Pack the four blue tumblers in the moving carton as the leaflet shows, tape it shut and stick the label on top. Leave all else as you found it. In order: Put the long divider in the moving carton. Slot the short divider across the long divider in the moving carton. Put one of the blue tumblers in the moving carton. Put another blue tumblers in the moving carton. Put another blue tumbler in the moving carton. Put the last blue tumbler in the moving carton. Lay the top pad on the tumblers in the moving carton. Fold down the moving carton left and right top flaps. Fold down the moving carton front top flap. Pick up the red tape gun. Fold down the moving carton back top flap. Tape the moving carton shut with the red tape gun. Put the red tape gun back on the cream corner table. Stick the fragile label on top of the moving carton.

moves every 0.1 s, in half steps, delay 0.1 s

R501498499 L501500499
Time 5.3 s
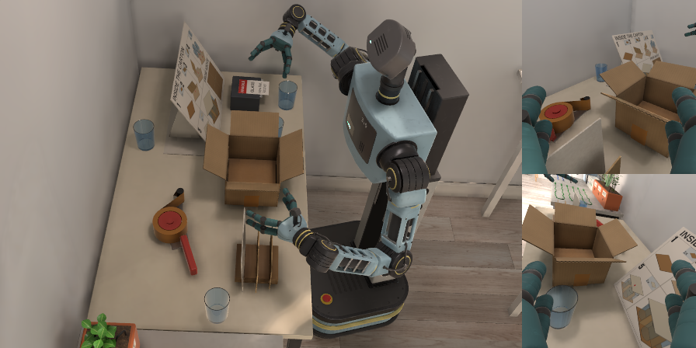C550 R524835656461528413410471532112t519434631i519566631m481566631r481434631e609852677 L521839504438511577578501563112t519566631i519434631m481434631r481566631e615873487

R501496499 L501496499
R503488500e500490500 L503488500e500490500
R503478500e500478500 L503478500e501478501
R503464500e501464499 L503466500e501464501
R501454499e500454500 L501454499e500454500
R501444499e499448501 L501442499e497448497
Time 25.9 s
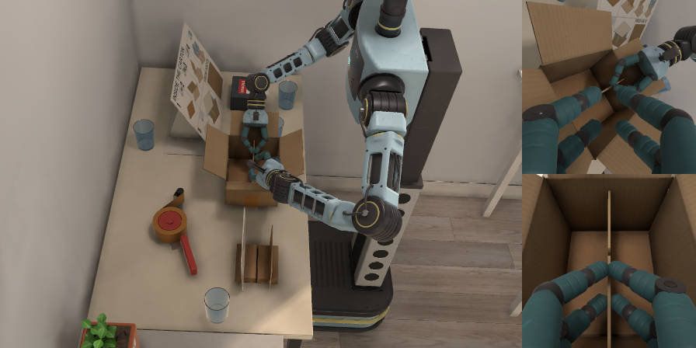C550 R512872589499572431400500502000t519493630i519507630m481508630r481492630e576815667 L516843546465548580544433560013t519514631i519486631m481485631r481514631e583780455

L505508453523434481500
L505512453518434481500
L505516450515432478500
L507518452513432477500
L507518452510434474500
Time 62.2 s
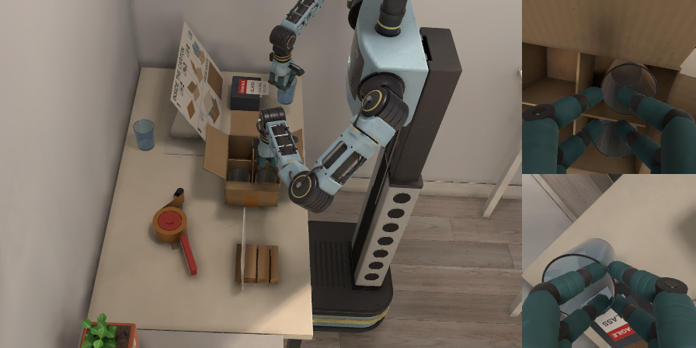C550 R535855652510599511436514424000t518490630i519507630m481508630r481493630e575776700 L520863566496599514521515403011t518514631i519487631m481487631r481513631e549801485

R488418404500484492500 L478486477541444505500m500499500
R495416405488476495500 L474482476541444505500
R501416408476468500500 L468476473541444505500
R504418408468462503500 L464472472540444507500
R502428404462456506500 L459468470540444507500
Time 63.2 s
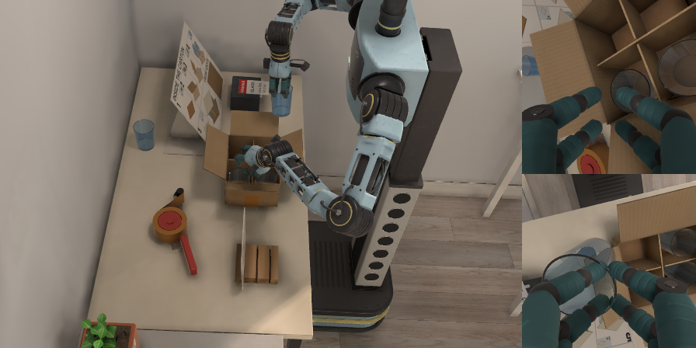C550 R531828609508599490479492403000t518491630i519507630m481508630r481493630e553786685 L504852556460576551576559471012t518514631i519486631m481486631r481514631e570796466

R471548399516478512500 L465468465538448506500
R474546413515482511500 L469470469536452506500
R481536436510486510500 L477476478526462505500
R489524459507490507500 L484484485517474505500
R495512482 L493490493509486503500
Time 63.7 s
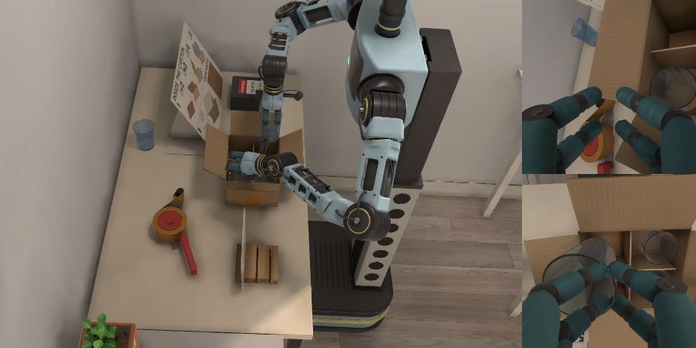C550 R523838587501600501497502400000t518491630i519507630m481508630r481493630e539793659 L495845548437559550575563521012t518514631i519486631m481486631r481514631e582799466

hold
hold
R501500501
hold
hold
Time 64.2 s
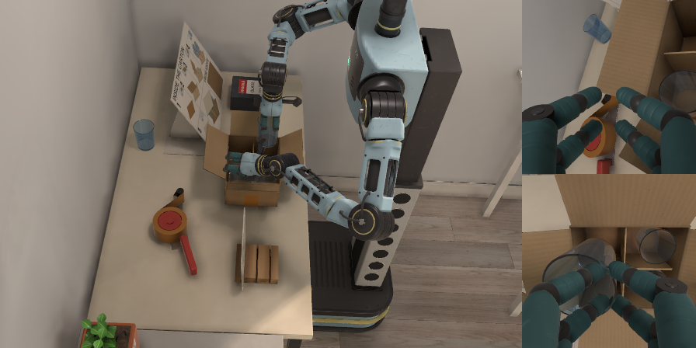C550 R523840585500600502499502400000t518491630i519507630m481508630r481493630e538794658 L494844547434558549574563525012t518514631i519486631m481486631r481514631e582799466

hold
R503498503t501518491i499473483m499473483r499529481 L502500504
R502500504
L502498504
hold
R503498503
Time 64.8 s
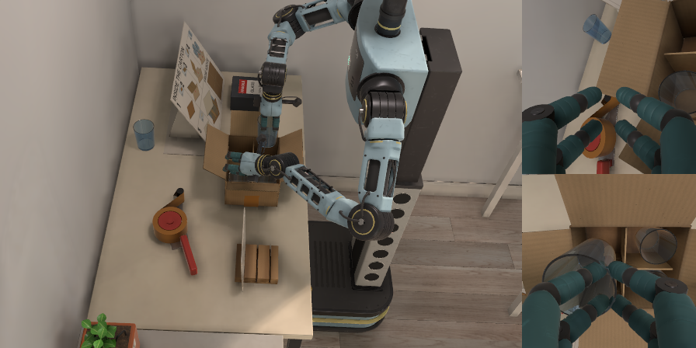C550 R523840586500600502499502400000t518490630i519507630m481508630r481493630e538794658 L494844548434558549574563525012t518514631i519486631m481486631r481514631e582799466

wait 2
R503508500504500501500
R503522500i499473483m499473483r499529481
R503544500506500503500i499473483m499473483r499529481
R503566500i499473483m499473483r499529481
R504582501504500501500i499473483m499473483r499529481
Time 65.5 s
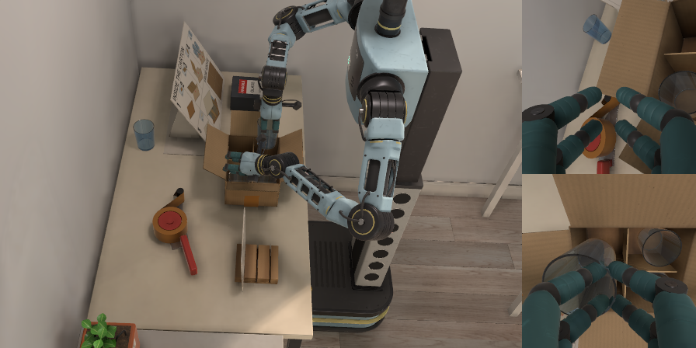C550 R523845585499600505499505400000t518490630i519507630m481508630r481493630e539796657 L494844548434558549574563525012t518514631i519486631m481486631r481514631e582799466

R503590503i499473483m499473483r499529481
R503592503i499473483m499473483r499529481
R501592501i499473483m499473483r499529481e514520491
R503582503i499473483m499473483r499529481
R503568503i499473483m499473483r499529481
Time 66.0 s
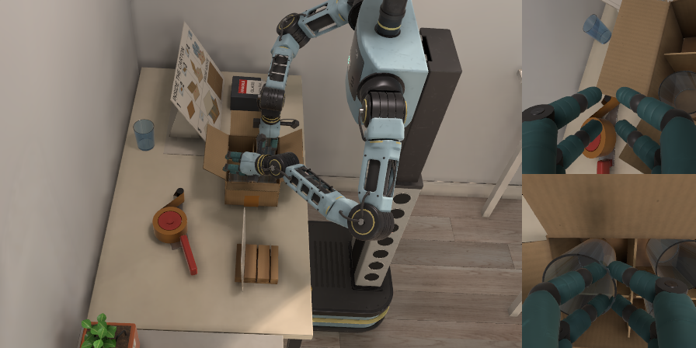C550 R523866585499600507499507400000t518490630i519507630m481508630r481493630e543801655 L494844548434558548574563525012t518514631i519486631m481486631r481514631e582800466

R503548503i498473483m498473483r499529481
R503530503i498473483m498473483r498529481
R502514504i498473483m498473483r498529481
Ri498473483m498473483r498529481
R501500501i498473483m498473483r498529481
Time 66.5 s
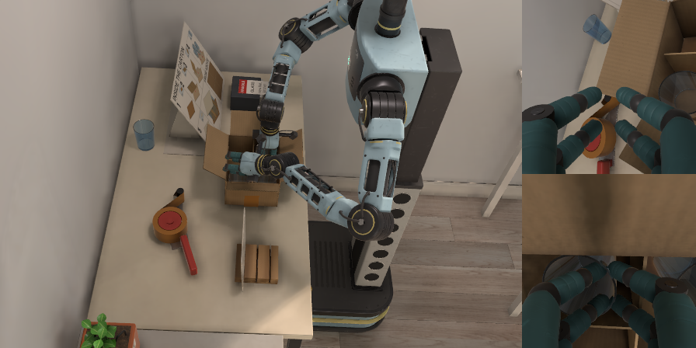C550 R523875586499600507499507400000t518490630i519507630m481508630r481493630e544803654 L494844548434558549574563525012t518514631i519486631m481486631r481514631e582800466

Ri498473483m498473483r498529481
Ri498473483m498473483r498529481
Rt501516492i498475485m498475485r498526483
Rt501507497i499488494m499488494r499513494
Rt500499500i500501500m500501500r500499500
Rt500498500i500503500m500503500r500497500
Rt500498500i500503500
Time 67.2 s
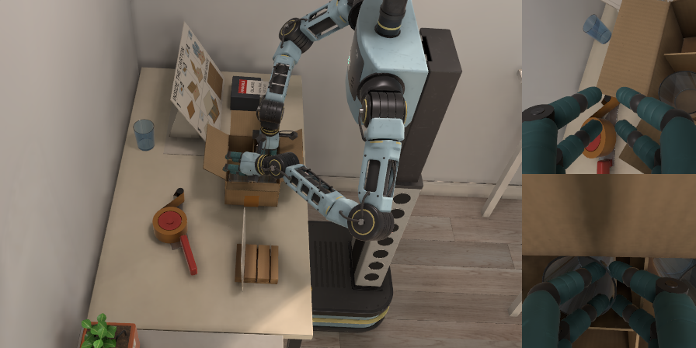C550 R523875586499600507499507400003t518489631i519508630m481509630r481491631e544803654 L494844548434558549574563525012t518514631i519486631m481486631r481514631e582800466

hold
hold
R502500504t500499500 L500498503497502497500
R502498507 L500498503494508495500
R502492507t500500499 L496496504488516486500
